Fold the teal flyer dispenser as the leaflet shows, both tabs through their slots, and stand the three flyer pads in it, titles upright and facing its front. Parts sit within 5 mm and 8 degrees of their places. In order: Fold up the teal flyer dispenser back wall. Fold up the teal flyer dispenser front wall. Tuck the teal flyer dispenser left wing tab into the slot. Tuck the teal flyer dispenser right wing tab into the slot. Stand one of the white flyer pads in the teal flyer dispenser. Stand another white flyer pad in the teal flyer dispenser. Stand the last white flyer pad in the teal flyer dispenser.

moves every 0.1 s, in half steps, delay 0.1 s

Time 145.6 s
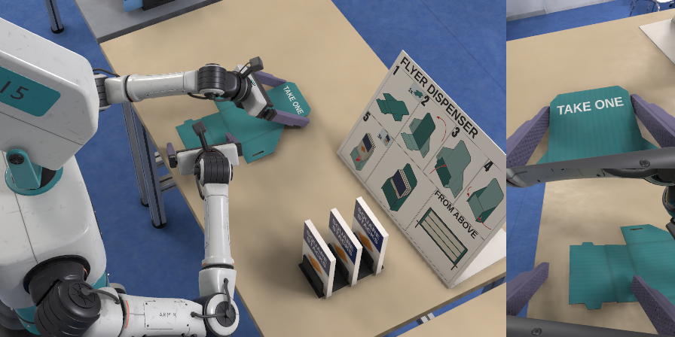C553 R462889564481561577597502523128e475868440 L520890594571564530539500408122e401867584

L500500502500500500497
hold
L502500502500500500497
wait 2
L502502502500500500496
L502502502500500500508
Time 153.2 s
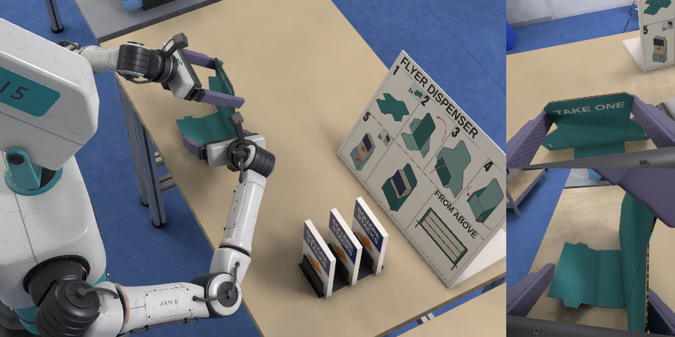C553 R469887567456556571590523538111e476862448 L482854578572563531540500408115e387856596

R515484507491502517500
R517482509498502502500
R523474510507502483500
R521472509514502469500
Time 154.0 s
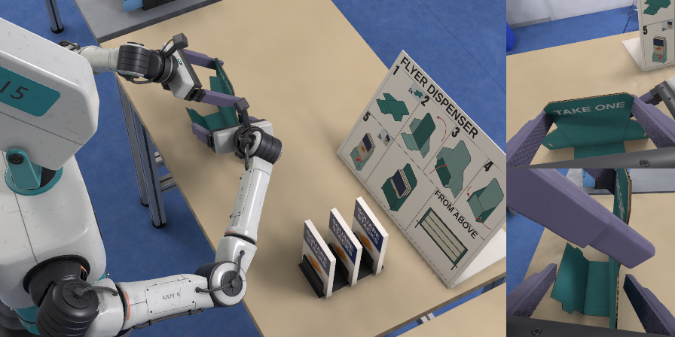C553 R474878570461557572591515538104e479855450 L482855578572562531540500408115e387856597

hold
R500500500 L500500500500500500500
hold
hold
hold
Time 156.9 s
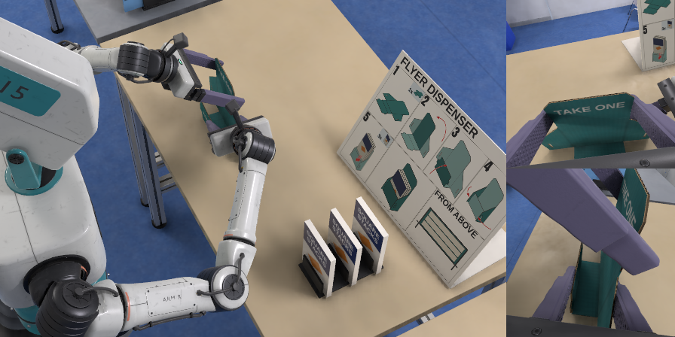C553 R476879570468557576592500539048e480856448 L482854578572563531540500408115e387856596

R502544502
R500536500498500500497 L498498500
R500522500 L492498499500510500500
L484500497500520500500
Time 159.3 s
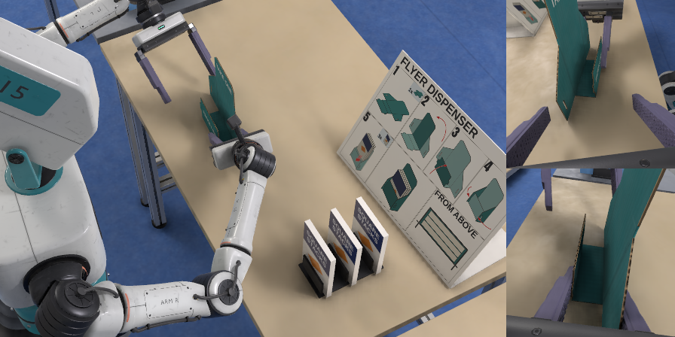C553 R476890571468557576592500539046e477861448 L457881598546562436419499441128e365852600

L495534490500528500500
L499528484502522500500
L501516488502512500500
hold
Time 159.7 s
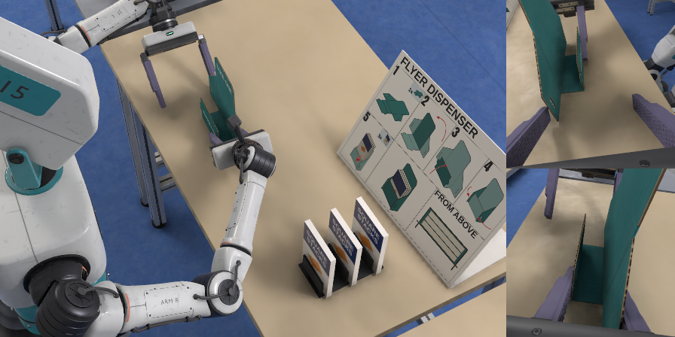C553 R476890571468557576592500539046e477861448 L456888596531561427408500461128e376854599

hold
L488500497
L475500492500498500500
L473498484500498500500
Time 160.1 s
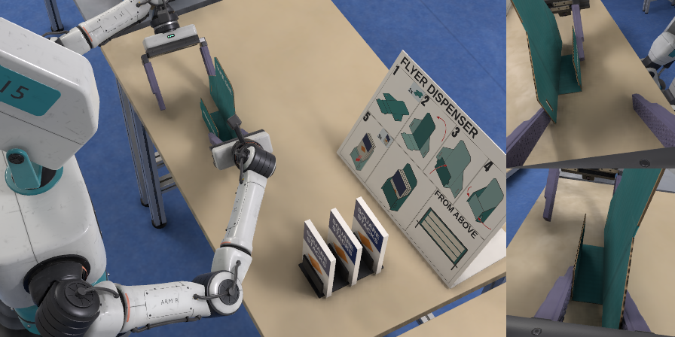C553 R476890571468557576592500539046e477861448 L455889595530562427407500462128e376854599

L474500478
L482500469
L492500467
L500500472
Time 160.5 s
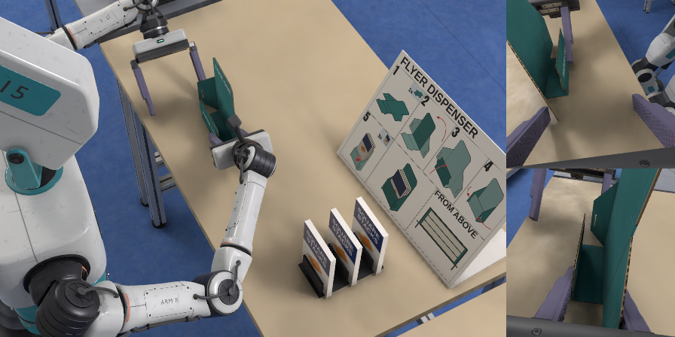C553 R476890571468557576592500539046e477861448 L450889591531562428408500461128e366854599

L506500475
L509500479
L507502483
L507502485
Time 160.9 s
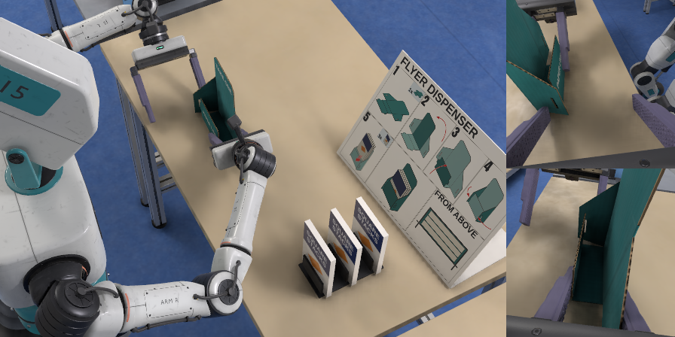C553 R476890571468557576592500539046e477861448 L451889585531562428408500461128e364855598

L507502487
hold
hold
hold
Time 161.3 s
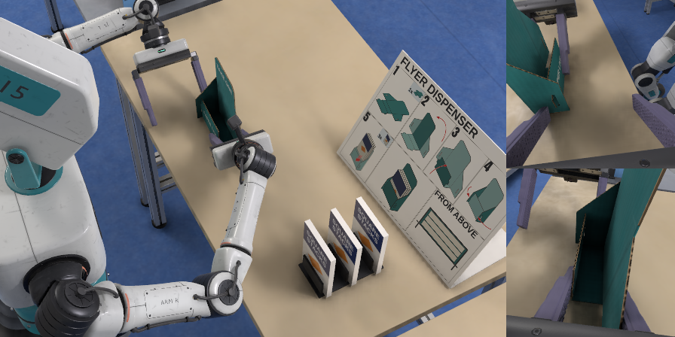C553 R476890571469557576592500538046e477861448 L452889583531562428408500460128e364856598

L501500514500502500460
L506500534500502500460
L537502545500500500460
L565502541
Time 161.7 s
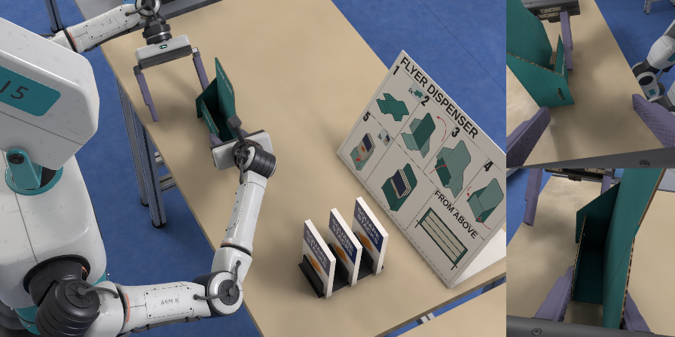C553 R476890571469557576592500538046e477861448 L452889587531562427408500461128e367855599

L567500517502500502460
L555500490502500502474
L540502467
L529502454
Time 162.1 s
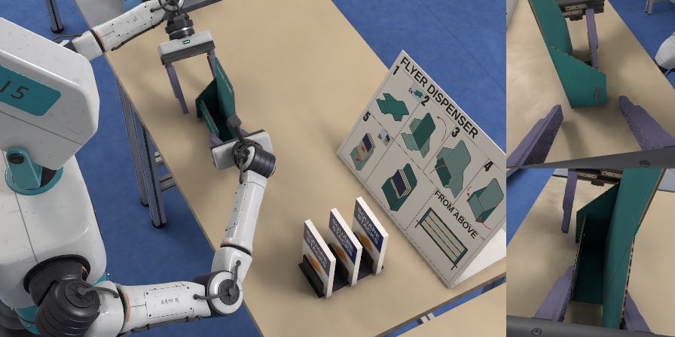C553 R476890571469557576592500538046e477861448 L466889589530561427408499462086e383855598

L521502454e499520490
L515500463
L509500479
hold
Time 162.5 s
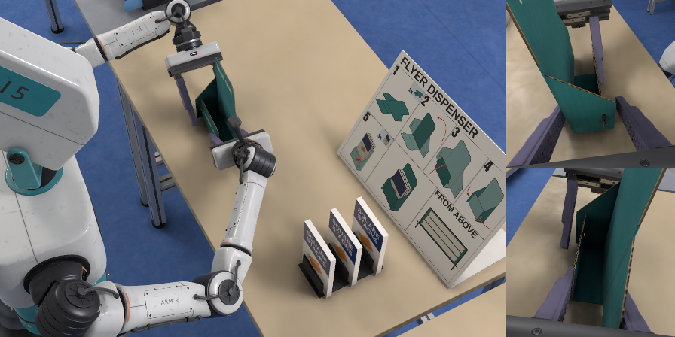C553 R476890571469557576592500539046e477861448 L470889580530562428408499461078e384859596

hold
L500500500500500498477
hold
hold
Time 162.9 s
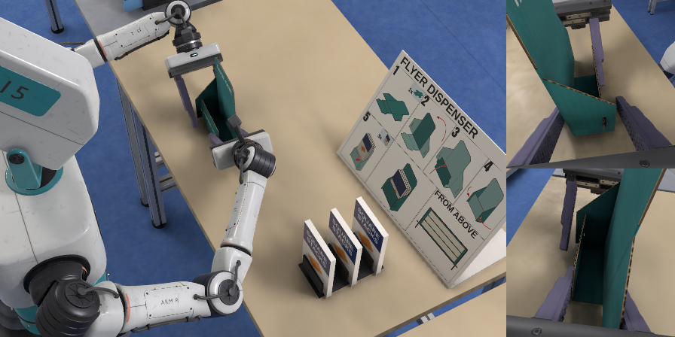C553 R476890571469557576592500539046e477861448 L471889580530562428408500461078e384859596

hold
L500500502
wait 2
L502500502500500500496
hold
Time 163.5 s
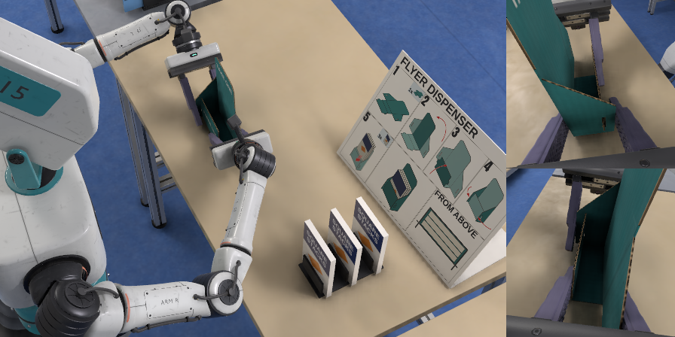C553 R476890571469557576592500538046e477861448 L471889580530562427408500461058e384859596

hold
R498506500500500500532
L500500500
hold
hold
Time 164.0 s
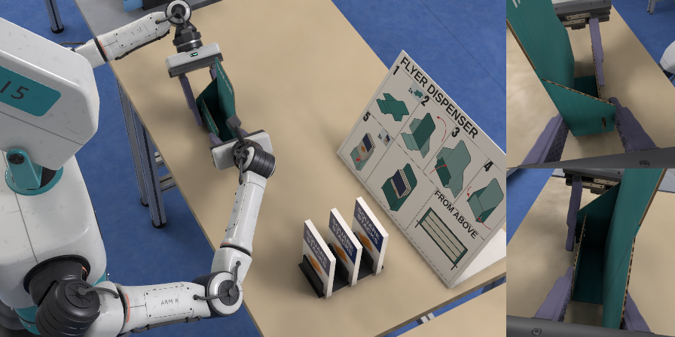C553 R476890571469557576592499538046e477861448 L471889580530562427408500462058e384859596

hold
R494506498498498502500
R494506496
R501504482
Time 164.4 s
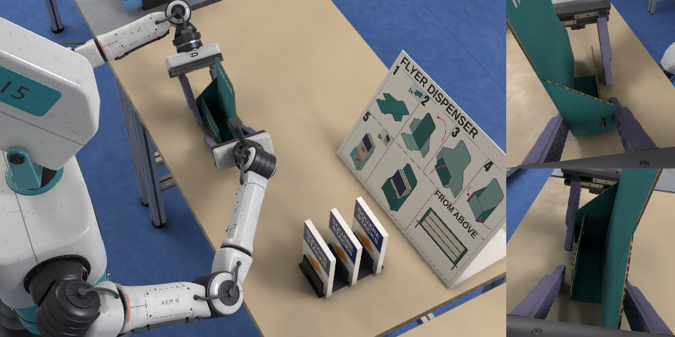C553 R477890571469557576593500538077e477861448 L471889580531562428408500461058e384859596

R507502463496500498500
R520500438492500497500
R524498424492498499500
R521494428494498498500
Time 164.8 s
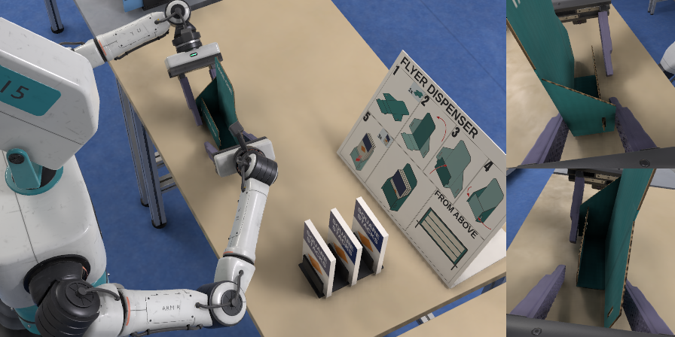C553 R478890563470558575593500538078e479862441 L471889580531562427408500461058e384859596

R510494441496498498500
R493496460
R476498480498500500500
R467500492
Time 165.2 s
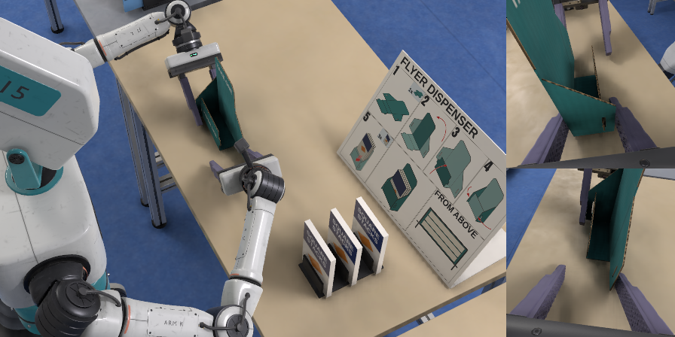C553 R480889550470561573592500538078e482862430 L471889580530562427408500461058e384859596

R464502501
R465502511
R469500518
R480500522
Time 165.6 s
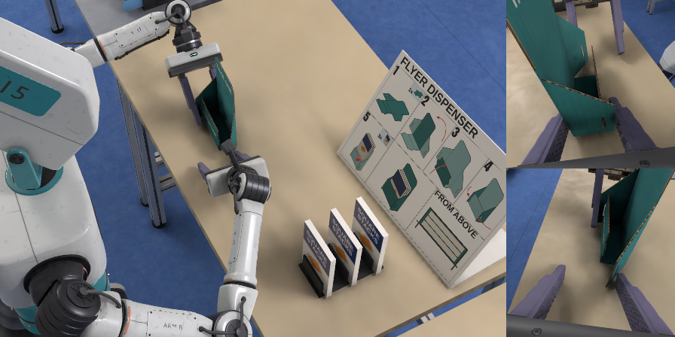C553 R473889550470562573593500538078e481863428 L470889580530562427408500462058e384859596

R488500521e492504523
R493500519
R495500516
R497500514
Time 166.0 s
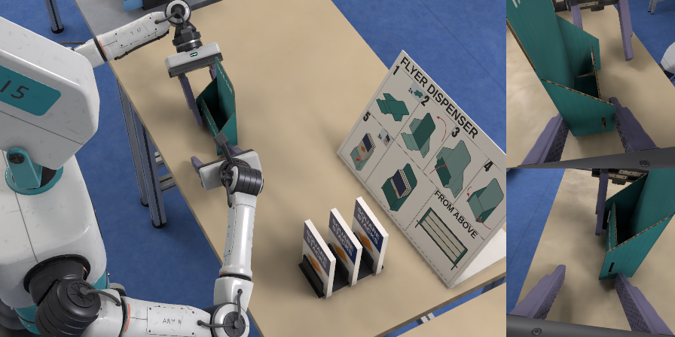C553 R470889554470562573592500538077e480864433 L471889580531562428408500461058e384859596

R495500512
R497500508
hold
hold
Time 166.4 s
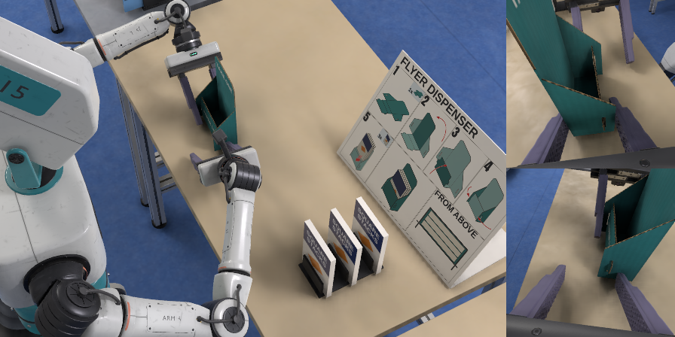C553 R470889557470562573593500538077e480864435 L471889581531562428408500461058e383859596

R503486490
R512470473500500500540
R523452454500508500540
R528434444500516500540
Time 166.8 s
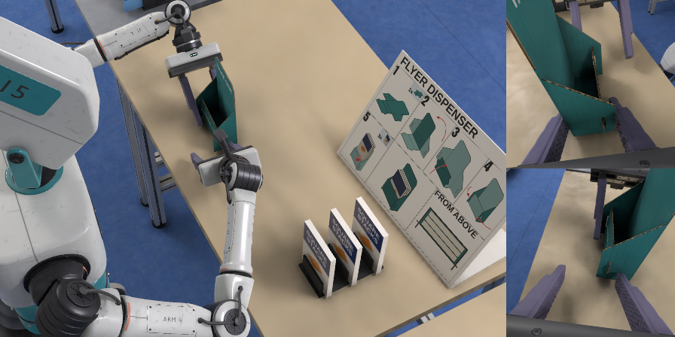C553 R471886554470562573593500538078e481863432 L471889580531562427408500461058e384859595

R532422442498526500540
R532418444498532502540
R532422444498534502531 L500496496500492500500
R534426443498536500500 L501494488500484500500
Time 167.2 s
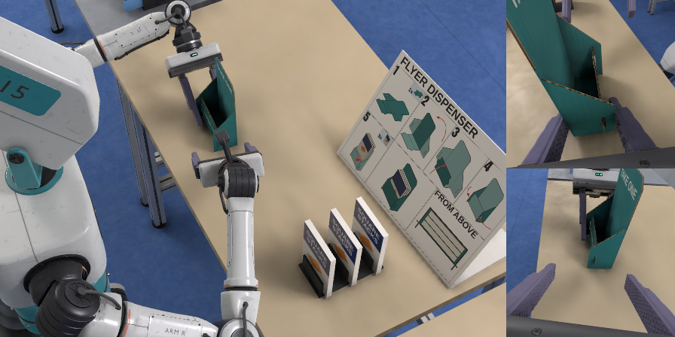C553 R477870541484562577598501520117e486857420 L471889580530562427408500461058e384859595

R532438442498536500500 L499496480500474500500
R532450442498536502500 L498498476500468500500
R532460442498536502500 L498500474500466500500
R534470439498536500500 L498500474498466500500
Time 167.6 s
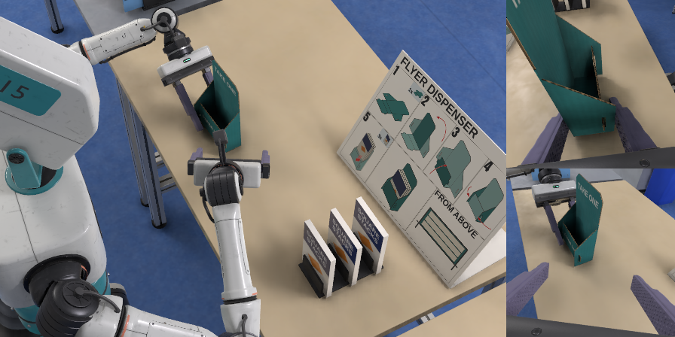C553 R485856528506563578600501492128e488851411 L471888576543562435417500445058e372861596

R534480437496536500500 L498500476498466500507
R532486438496536500500 L498500476500468500505e443500492
R532488438498538500500 L497504480500476500500e457502491
R532490438498538502500 L497508486498484500500e471500494
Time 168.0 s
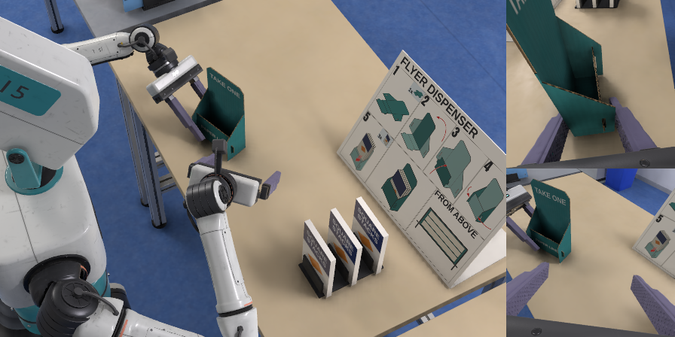C553 R492850514527564572593501464128e489847404 L470888570559562448434500425058e358860595

R533490435496536502500 L500508494498492500500
R535492435496536500500
R537496433498538500500 L498508498
R541500429498538500500
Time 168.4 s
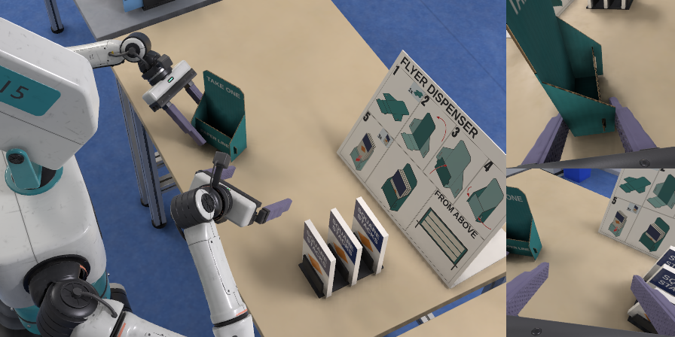C553 R499848500545565561579502439128e489844399 L470888569563561453440501420058e354860594

R549508426496536500500
R557516426496534500500
R563524425498530502500
R563530431498526502500
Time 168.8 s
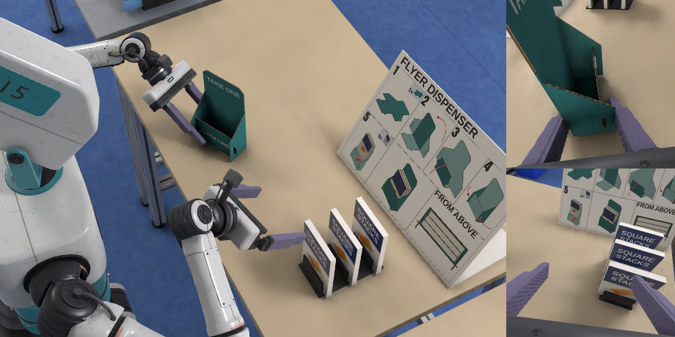C553 R510849484560566545559501420128e487843391 L470888569563561453440501420058e354860594

R550526448498520500500
R534518465498514498500
R517508483
R506504494
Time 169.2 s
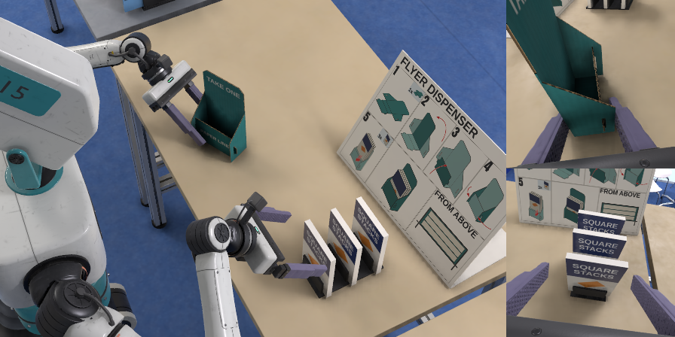C553 R521855472566567534546500411128e482844382 L470888569563561453440501420058e354860594

hold
hold
R511508507500500500492
R521518512
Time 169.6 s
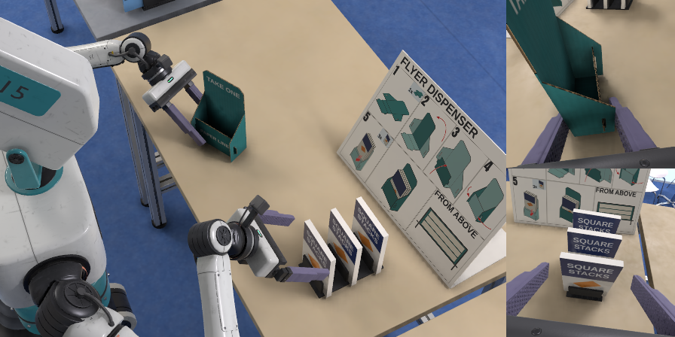C553 R522855471566567534546500411128e481844381 L470888569563561453440501420058e354860594

R525522514
R523518512
R513510509
hold
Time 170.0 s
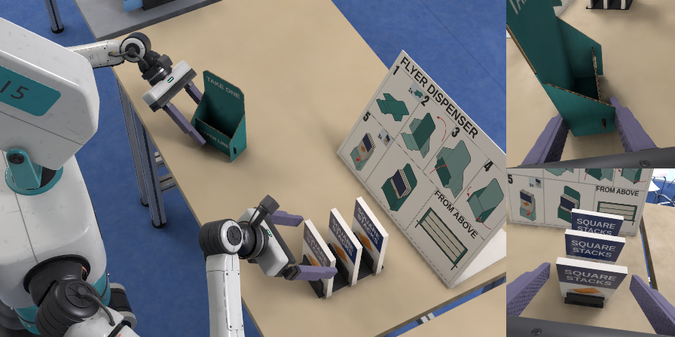C553 R527859474566567534546500411120e482846383 L470888569563561453440501420058e354860594

hold
R500500500500500500480
hold
hold
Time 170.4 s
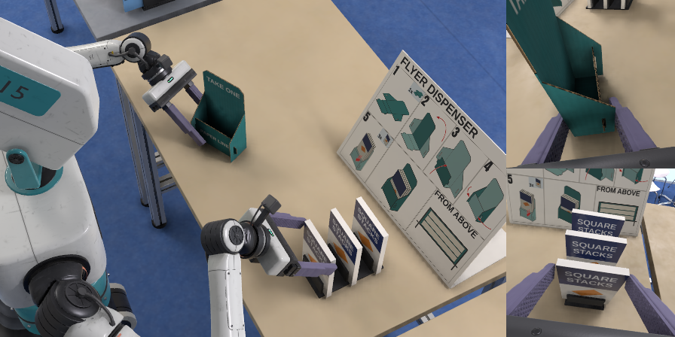C553 R527859474566567534546500411104e482846383 L470888569563561453440501420058e354860594

hold
R500502500500500502493
R500502500500500502504
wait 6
R500480500
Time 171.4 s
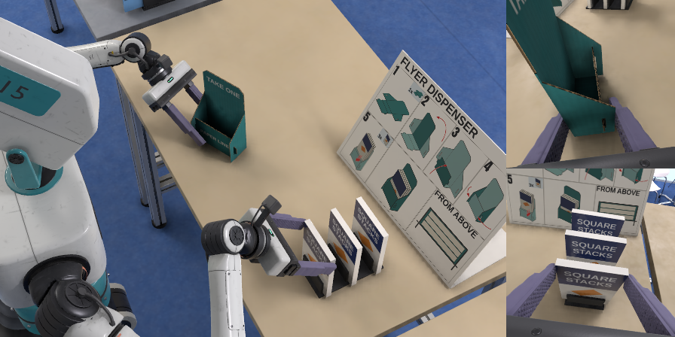C553 R527859474566567534546500411104e482846383 L470888569563561453440500420058e354860594

R500458500
R502438502
R498428506
R488428523500498498500
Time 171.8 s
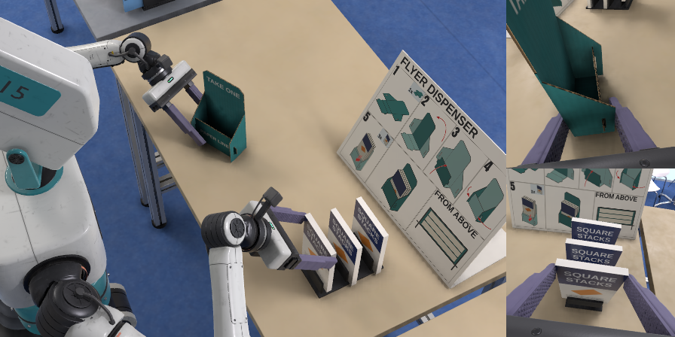C553 R527852474565568534546500411104e484843386 L470888569563561453440500420058e354860594

R477438544500494498500e532462548
R463460567500490498500e530456550
R452480584502486500500e524456556
R446490590502484500500e519468569
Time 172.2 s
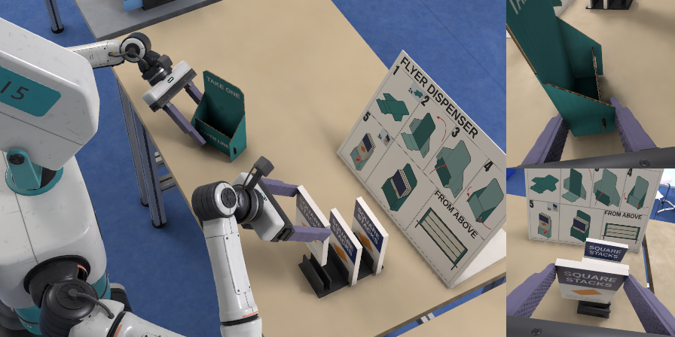C553 R522839483564567536549500413104e491834397 L470888569563561453440501420058e354860594

R447492592500484500500e517466571
R447492592500484500500e513464571
R447490592502484500500e508474576
R447490592502484500500e502480580
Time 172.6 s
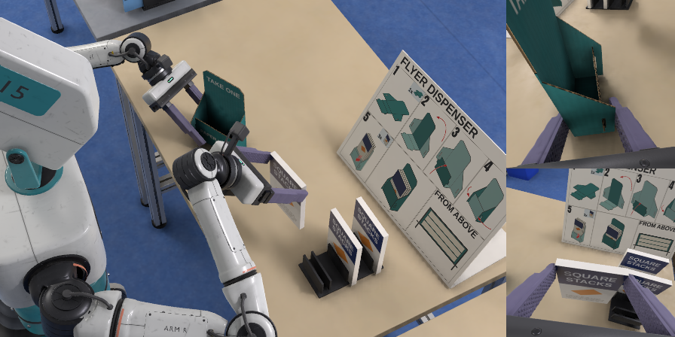C553 R510837503560567543559499419104e495826412 L470888569563561453440500420058e354860594

R446492590502484500500
R444492590502484500500
R444492590500486500500
R447490592500486500500
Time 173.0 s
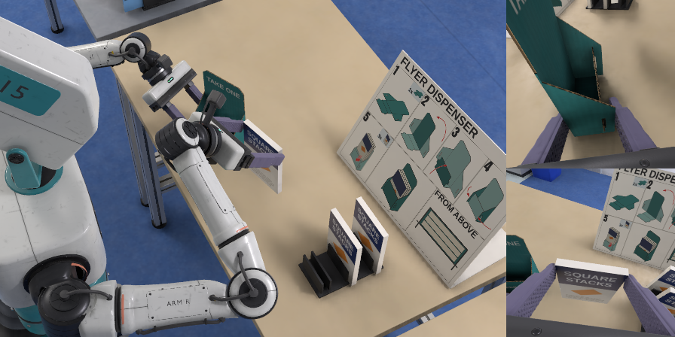C553 R498835523554567550568500427104e494823430 L470888569563561453440500420058e354860594

R444492590502486500500
R442496588502486500500
R442500586502488500500
R442504582502490500500
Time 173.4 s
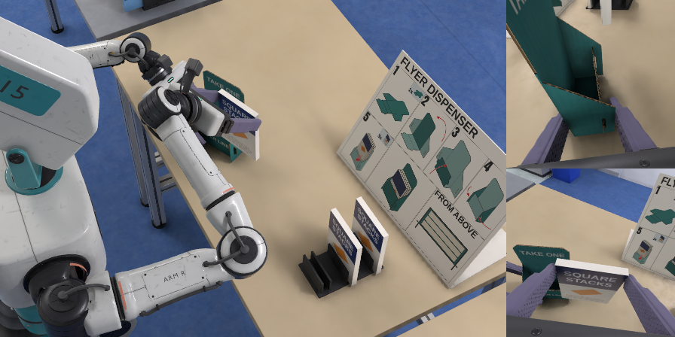C553 R485834543549568555575500434104e489819448 L470888568563561453440500420058e354860594

R443506574502492500500
R456506557502494500500
R471504538
R485502517500498500500
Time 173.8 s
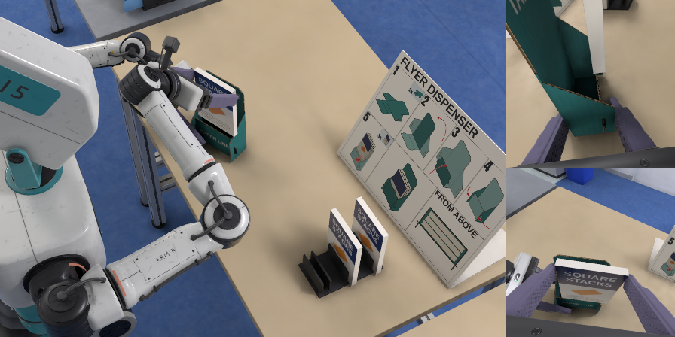C553 R473835559546567558579500438104e482817462 L470888569563561453440500420058e354860594

R496500504
R502500500
hold
hold
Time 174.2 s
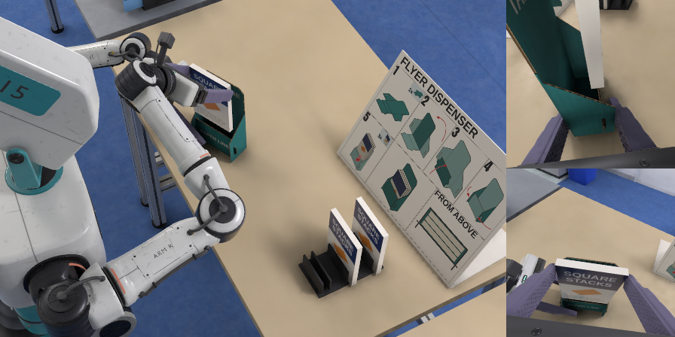C553 R471835562545567559579500439104e480817464 L470888569563561453440500420058e354860594

hold
R509508511
R518518521
R522524526
R522528526
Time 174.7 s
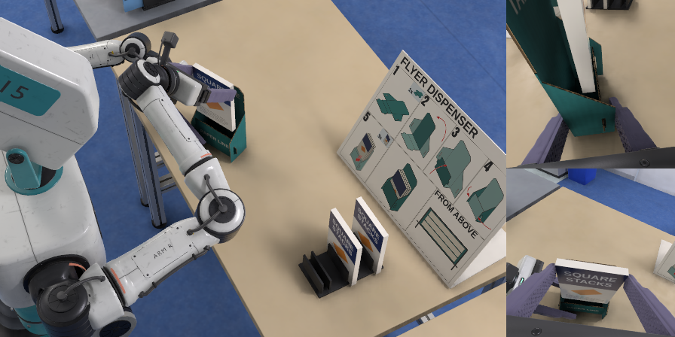C553 R473837564545567558579500439104e480818464 L470888569563561453440500420058e354860594

R513542517
R505556508
R502562502
R502560502
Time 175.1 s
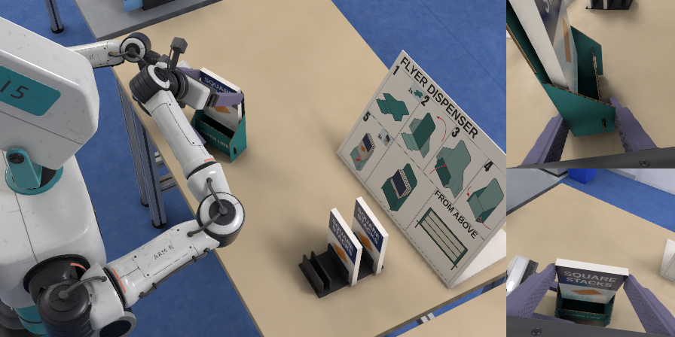C553 R476847568545567559579500439104e480822465 L470888569563561453440500420058e354860594

R502550502
R500536502
R500526500
R500520500500498500516
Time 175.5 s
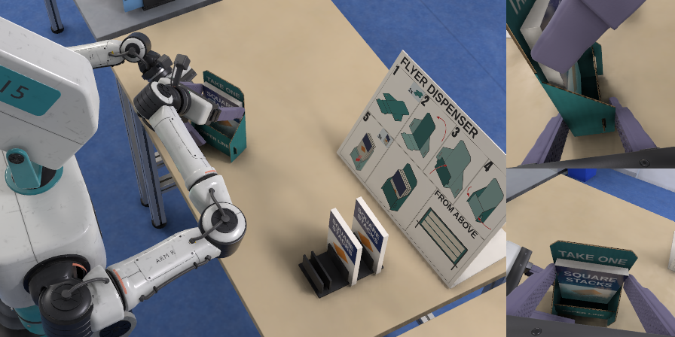C553 R477858568545567559579500439104e480828464 L470888569563561453440500420058e354860594

R500510500
R500504500500500500500
R500502500
hold
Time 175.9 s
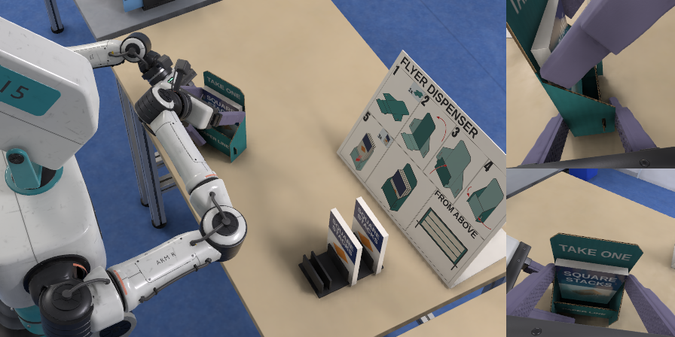C553 R477861568545567559580500439119e480830463 L470888568563562453440501420058e354860594

hold
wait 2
R491488489
R484476473
R498468452
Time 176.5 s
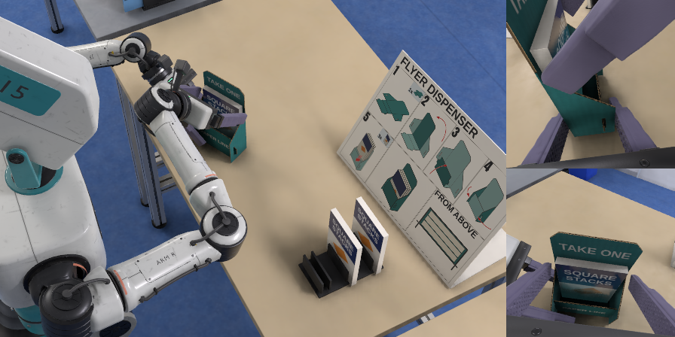C553 R476860567545567559580500439120e481829463 L470888568563561453440500420058e354860594

R523468434
R547478424
R565486423500502500508
R570492421498506500500
